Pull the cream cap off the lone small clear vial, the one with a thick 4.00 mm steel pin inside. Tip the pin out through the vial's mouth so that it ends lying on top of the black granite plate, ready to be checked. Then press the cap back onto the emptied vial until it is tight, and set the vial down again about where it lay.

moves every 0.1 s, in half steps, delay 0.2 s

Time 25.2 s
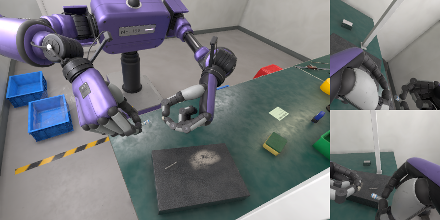C546 R484617338564577504521488403000t531567696i532595697m512579610r482576597l461574588e314572415 L506610342409533474465472589000t529434696i531405699m512421609r482424597l461426588e582634499

L468502500498494498500t501491496i501509495
Rm500500501 L458502500498492498500
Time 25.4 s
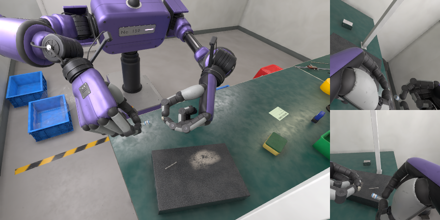C546 R484617338564577505521489403000t530567696i532595697m512579609r482576597l461574588e315572415 L506610342409533474464472589000t529434696i532405699m512421609r482424597l461426588e582635499

L464502500498494500500
L476500501498498500500t501489496i502511494
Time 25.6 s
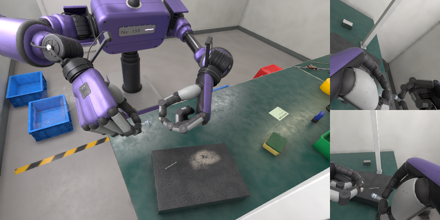C546 R484617338564577505521489403000t530566696i532595697m512579609r482576597l461574588e315572415 L503611342410533472462473588000t529434696i532405699m512421609r482424597l461426588e581636499

L492500502t501491496i502509495
hold
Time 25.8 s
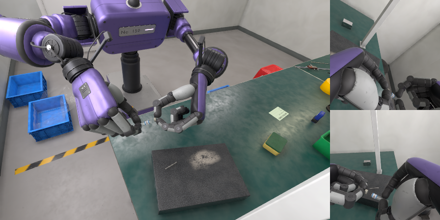C546 R484617338564577505521489403000t530566696i532595697m512579609r482576597l461574588e315572415 L499611342411533469459473587000t529434696i532405699m512421610r482424597l461426588e579637499

hold
hold
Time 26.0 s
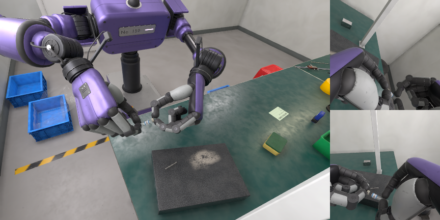C546 R484617338564577505521489403000t530566696i532595697m512579609r482576597l461574588e315572415 L498612341411534468459474587000t529434696i532405699m512421610r482424597l461426588e579637499

L500498502
L498502500502506504500
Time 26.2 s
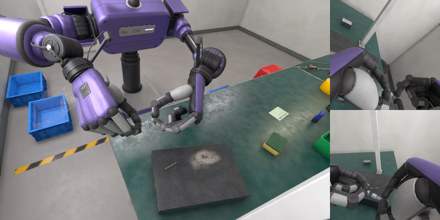C546 R484617338564577505521489403000t530566696i532595697m512579609r482576597l461574588e315572415 L498612341411533469459474588000t529434696i532405699m512421610r482424597l461426588e579637499

L496506498502510506500
L496506498502508506500
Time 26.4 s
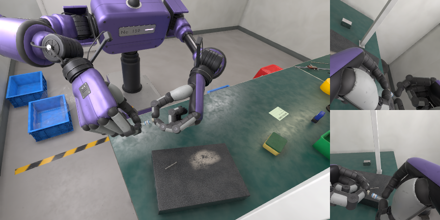C546 R484617338564577505521489403000t530566696i532595697m512579609r482576597l461574588e315572415 L498612341411533469460474588000t529434696i532405699m512421610r482424597l461426588e579637499

L494502502t501489496i502511494
L492498504t501487495i502513493
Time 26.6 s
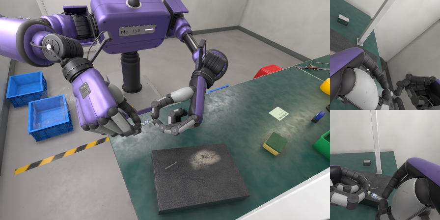C546 R484617338563577504521488403000t530566696i532595697m512579609r482576597l461574588e315572415 L497613341409531474465472589000t529434696i532405699m512421610r482424597l461426588e578637498

L494498502t501486494i502514492
L494500502t501490495i501510494m500500499
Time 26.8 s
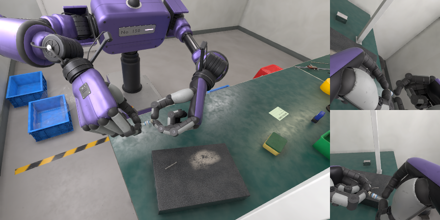C546 R484617338564577505521489403000t530566696i532595697m512579609r482576597l461574588e315572415 L497613341408530475466471589000t529434696i532405699m512421610r482424597l461426588e577637498

L494500502t501492496i502508495
R500496504 L492500502
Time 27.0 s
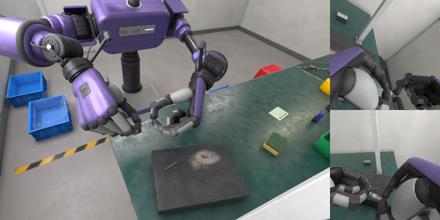C546 R484617338563577504521489403000t530566696i532595697m512579609r482576597l461574588e315572415 L496613341408530474465471589000t529434696i531405699m512421610r482424597l461426588e576638498

Rt501508497i502491495 L490498501t501491496i502509495m500500501
Rt501509496i502490494 L490500501t501489496i502511495
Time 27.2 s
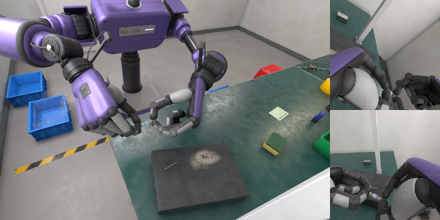C546 R484617338563577505521489403000t530566696i532595697m512579609r482576597l461574588e314572415 L496613341408530474465471589000t529434696i532405699m512421609r482424597l461426588e576638498

Rt502511495i502488493 L488502501t501487495i502512494
Rt502513495i502486492 L486502499t501486494i502514493
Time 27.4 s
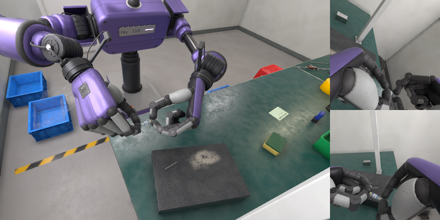C546 R484617338563577504521489403000t530566696i532595697m512579610r482576597l461574588e314572415 L495613341408530474465471589000t529434696i532405698m512421609r482424597l461426588e576638498

Rt503515494i503485491 L482502499t501484494i502516492
Ri503484491 L482502501t502482493i503517491
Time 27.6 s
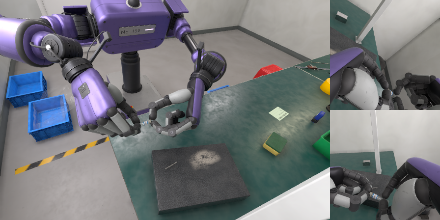C546 R484617338563577504521489403000t529566696i532595697m512579610r482576597l461574588e314572415 L495614341408530474465471589000t529434696i532405698m512421610r482424597l461426588e576638498

L482504501
L480504501e492494494
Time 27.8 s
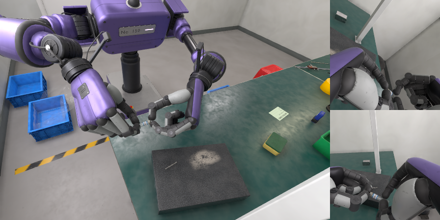C546 R483617338563577504520489403000t529566696i532595697m512579610r482576597l461574588e314572415 L494614340408530474465471589000t529434696i532405698m512421610r482424597l461426588e575638497

L478504501e494488494
L480502501500500498500e490492493
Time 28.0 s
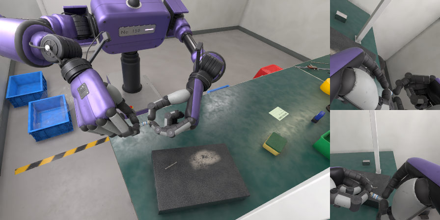C546 R483617338563577504520489403000t528566696i532595697m512579610r482576597l461574588e314572415 L494614340408530474465471589000t530434696i533405699m512421610r482424597l461426588e575638497

Le484498493
hold
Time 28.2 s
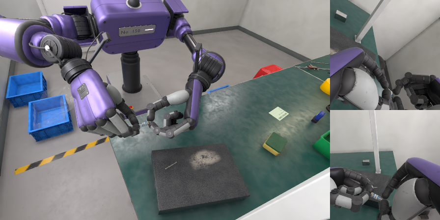C546 R483617338564577504520489403000t527567695i532595697m512579610r482576597l461574588e314572415 L493614340408530473465471589000t530434696i533405699m512421610r482424597l461426588e577637497

hold
L492498504
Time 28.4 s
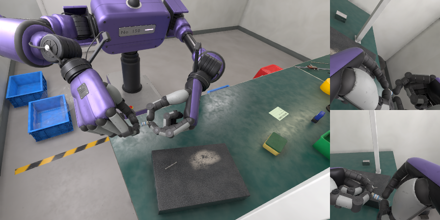C546 R483617338564577504520489403000t527567695i532595697m512579610r482576597l461574588e314572415 L493614340409531473464471589000t530434696i533405699m512421610r482424597l461426588e577636497

L498496506
R508496506498500500500 L504494506
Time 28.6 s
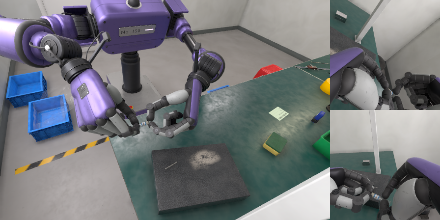C546 R483617338564577504520489403000t527567695i532595697m512579610r482576597l461574588e314572415 L493614340409531473464471589000t530434696i533405699m512421610r482424597l461426588e577636497

Rt506515494 L508492504
L506492504
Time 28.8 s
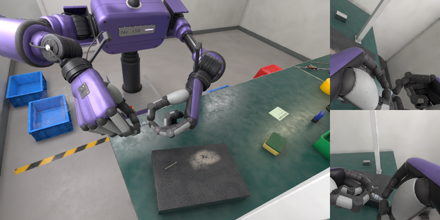C546 R484617338564577504520489403000t527567695i532595697m512579610r482576597l461574588e314572415 L494614340409531473464471589000t530434696i533405699m512421610r482424597l461426588e577636498

L506494504t501485493i501516491
Rt504513495i503486492 Lt501489495i501512494m500500499
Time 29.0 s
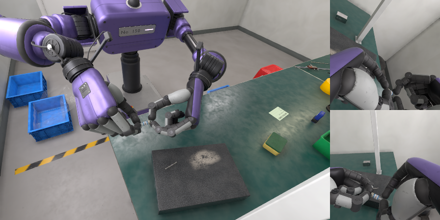C546 R484617338564577504520488403000t529567696i532595697m512579610r482576597l461574588e314572415 L495613341409531473465471589000t530434696i533405699m512421610r482424597l461426588e578636498

Rt503509497i502490494m500500499 Lt501492496i501509495
Rt502507498i502493496
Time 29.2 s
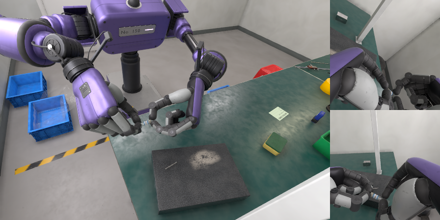C546 R484617338564577504520488403000t530567696i532595697m512579610r482576597l461574588e314572415 L495613341409531474465471589000t529434696i531405699m512421610r482424597l461426588e578636498

Rt501506498i501494496
Lt501494497i501506497
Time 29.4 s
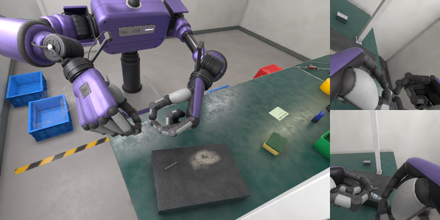C546 R484617338564577504520488403000t531567696i532595697m512579609r482576597l461574588e314572415 L495613341409531474465471589000t529434696i532405699m512421609r482424597l461426588e578636498

Ri501493496m500500501 Lt500498499i500502499l501500500
Lt500501500i500499500l500500501
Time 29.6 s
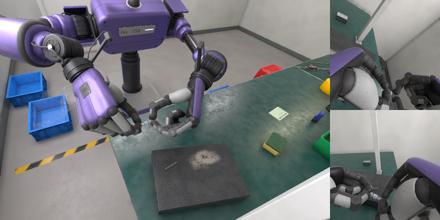C546 R484617338564577504520488403000t531567696i532595697m512579609r482576597l461574588e314572415 L495613341409531474465471589000t529434696i531405699m512421609r482424597l461426588e578636498

Lt500502500i500497500l500500501
Lt500504500i500496500l501500500
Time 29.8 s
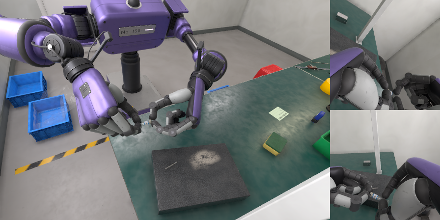C546 R484617338564577504520488403000t531567696i532595697m512579609r482576597l461574588e314572415 L495613341409531474465471589000t529434696i531405699m512421609r482424597l461426588e578636498

Lt500508500i499490500m500501503r500501503l501501503
Lt501505500i499492500m499501510r501504511l502503508
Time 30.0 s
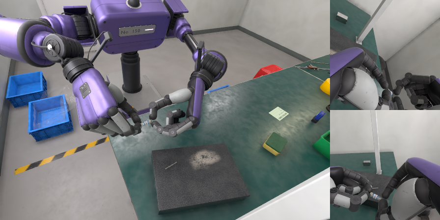C546 R484617338564577504520488403000t531567696i532595697m512579609r482576597l461574588e314572415 L495613341409531474465471589000t529436696i531403699m512421609r482424597l460427589e578636498

Lm499501510r500503507l503505508
Li500500499m500500511r500503509l501501506
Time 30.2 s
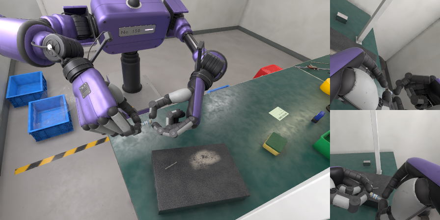C546 R484617338564577504520488403000t531567696i532595697m512579609r482576597l461574588e314572415 L495613341409531474465471589005t529441696i531397699m512422611r482425600l461427591e578636498

Lm500498506r500502508l500499505
L500496502m500500504r500501508l500499505
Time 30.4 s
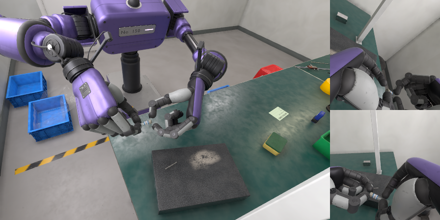C546 R484617338564577504520488403000t531567696i532595697m512579609r482576597l461574588e314572415 L495613341409531474465471589007t529442696i530394699m511422619r482428606l462431597e578636498

L504496504m500500504r500500504
L512494507l501501502
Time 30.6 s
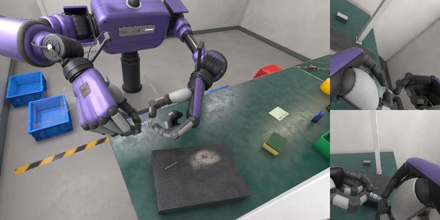C546 R484617338564577504520488403000t531567696i532595697m512579609r482576597l461574588e314572415 L495613341409531474465471589007t530442696i531395698m511421623r483429613l462430600e578636498

L522490509m500500503
L533486514m500501502l501501501
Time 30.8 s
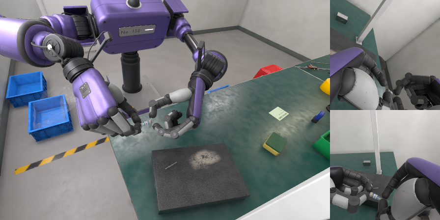C546 R484617338564577504520488403000t531567696i532595697m512579609r482576597l461574588e314572415 L496613341409531474465471589007t530441696i531395698m511422626r483429615l462430602e578636498

R496500506502504500500 L549480521498498500500m500501502l501501501
R494502508502508502500 L563474526498496498500m499501502e535500522
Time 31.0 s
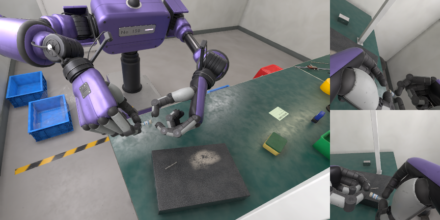C546 R484617338564577504520488403000t531567696i532595697m512579609r482576597l461574588e314572415 L499612342409531473464471589007t530441696i531395698m511422627r483429615l462431603e579636499

R491506514502516504500t501507497i502492496e522488493 L574468532498494498500e545496525
R489510519504522506500t501509496i502491495e529482492 L580464537496492498500m500500501e546498529
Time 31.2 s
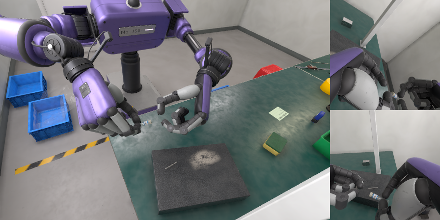C546 R484617339564577503518489402000t531567696i532595697m512579609r482576597l461574588e314572415 L505610344409531471463472588006t530441696i531395698m511423629r483429615l463431604e583637501

R487516523506530506500t501510496i502489494e537482488 L582468537498492496500
R485520523508534508500t501512495i502487493e543478486 L576470534498494496500
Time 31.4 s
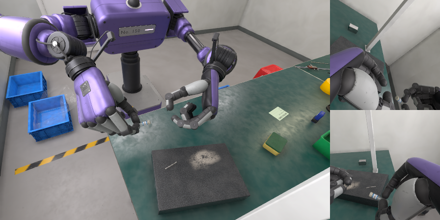C546 R482618340563578500512490401000t531567696i532595697m512579609r482576597l461574588e314570415 L513607347411531468459474587006t530441696i531395698m511424629r483429615l463431604e589636504

R483524525507534510500t501514494i502486492e553474485 L557478525498498498500
R485522525507532512500t501515493i503484491 L537486516
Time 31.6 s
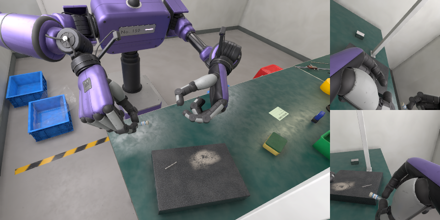C546 R481620341562578493499492400000t531567696i532595697m512579610r482576597l461574588e315569415 L522604351413532463455475586006t530441696i531395698m511424629r483429615l463431604e595636508

R485520525509532513500 L514490509500502500500
R485518523509534513500 L504492504
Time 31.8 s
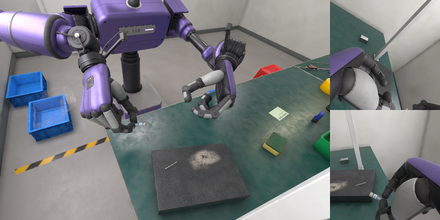C546 R478623343559580487486494401000t531567696i532595697m512579610r482576597l461574588e318566415 L528602353414532462453476585006t530441696i531395698m511424629r483429615l463431604e599636511

R485518525509534513500
R485520523509534513500e581470482
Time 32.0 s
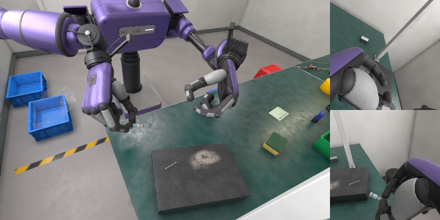C546 R476625345555582482474497404000t531567696i532595697m512579610r482576597l461574588e322563414 L529601353413532462454476585006t530441696i531395698m511424629r483429615l463431604e600636512

R485522521509532513500e585470485
R485518521509532513500
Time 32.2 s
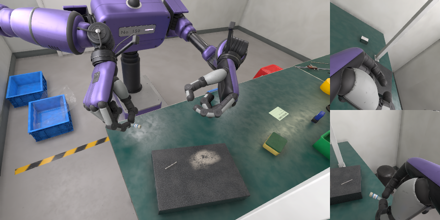C546 R474627348550584478461499408000t531567696i532595697m512579610r482576597l461574588e328560413 L529601353413533462454476585006t530441696i531395698m511424629r483429615l463431604e600636512

R485520523509534513500
R487520523509536513500
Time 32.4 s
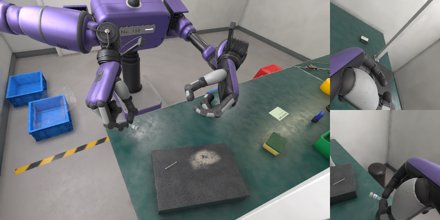C546 R472630349545586474450500413000t531567696i532595697m512579610r482576597l461574588e334557412 L529601353413532462454476586006t530441696i531395698m511424629r483429615l463431604e600635512

R487520523509534513500e593488487
R485520521507532510500e585494489
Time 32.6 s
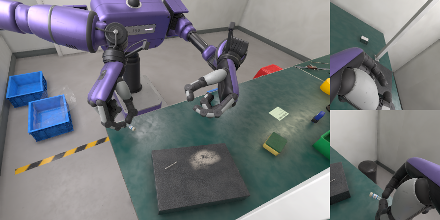C546 R470632351539588471439501421000t531567696i532595697m512579610r482576597l461574588e341555411 L529601353413533462454476585006t530441696i531395698m511424629r483429615l463431604e600635512

R485524521507530510500e579500488
R485532519508524508500
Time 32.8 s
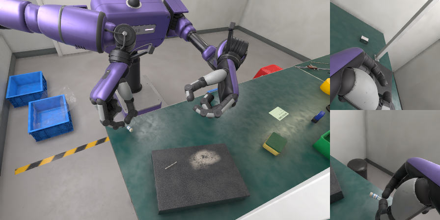C546 R468635353532589469429501430000t531567696i532595697m512579610r482576597l461574588e348553411 L529601353413532462454476586006t530441696i531395698m511424629r483429615l463431604e600636512

R487538517506516508500
R485544513504510506500 L498498502
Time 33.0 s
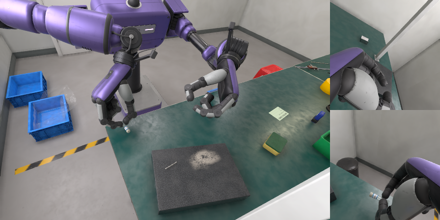C546 R466638355527591468422501438000t531567696i532595697m512579610r482576597l461574588e354552410 L529601353413533462454476586006t530441696i531395698m511424629r483429615l463431604e600636512

R489540509
R493534510
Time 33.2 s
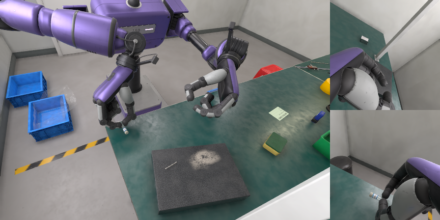C546 R464642357523592468418500442000t531567696i532595697m512579610r482576597l461574588e358553409 L529601353413533462454476585006t530441696i531395698m511424629r483429615l463431604e600636512

R496524506t501514494i503486492
R498516504t501513495i503487493e518514493
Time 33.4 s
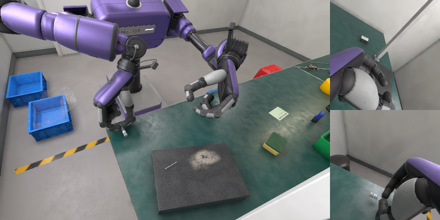C546 R463647357522592468418500443000t531567696i532595697m512579610r482576597l461574588e359555408 L529601353413533462454476585006t530441696i531395698m511424629r483429615l463431604e600636512

R498508502t500510496i502489494m500500499
R500502504t500508497i501491495
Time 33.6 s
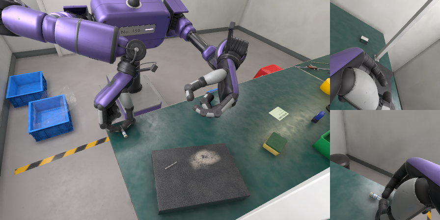C546 R462649358522592468418499443000t531567696i532595697m512579610r482576597l461574588e359556408 L529601353413533462454476585006t530441696i531395698m511424629r483429615l463431604e600635512

Rt500507497
Rt500506497i501493496
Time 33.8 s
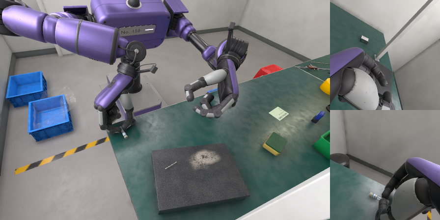C546 R462650358522592468418500443000t531567696i532595697m512579609r482576597l461574588e359556408 L529601353413533462454476585006t530441696i531395698m511424629r483429615l463431604e600636512

hold
R500498502500502500500m500500501
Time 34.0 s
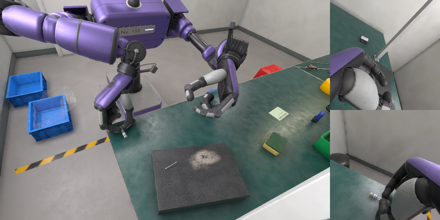C546 R462650358522592468418500443000t531567696i532595697m512579609r482576597l461574588e359556408 L529601353413533462454476585006t530441696i531395698m511424629r483429615l463431604e600636512

R500498502t500506498
hold
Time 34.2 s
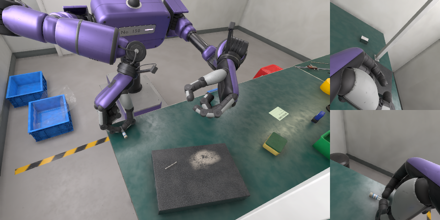C546 R462650358522592468418500443000t531566696i532595697m512579609r482576597l461574588e359556408 L529601353413533462454476585006t530441696i531395698m511424629r483429615l463431604e600636512

hold
hold
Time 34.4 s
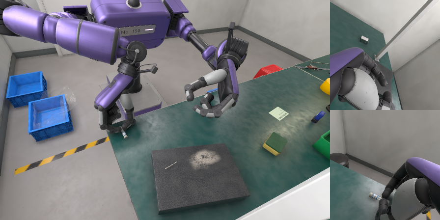C546 R462650358521592468417500444000t531566696i532595697m512579609r482576597l461574588e360556408 L529601353413533462454476585006t530441696i531395698m511424629r483429615l463431604e600636512

R500500500
hold
Rt500507497i501492496
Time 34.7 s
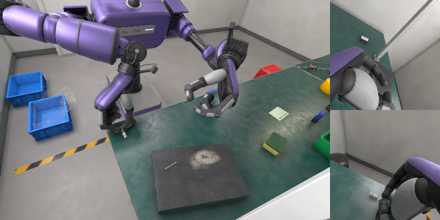C546 R462650358521592468417500444000t531566696i532595697m512579609r482576597l461574588e360556408 L529601353413533462454476585006t530441696i531395698m511424629r483429615l463431604e600636512

Rt501509497i502491495
Rt500510496i502489494
Rt501512495i503488493
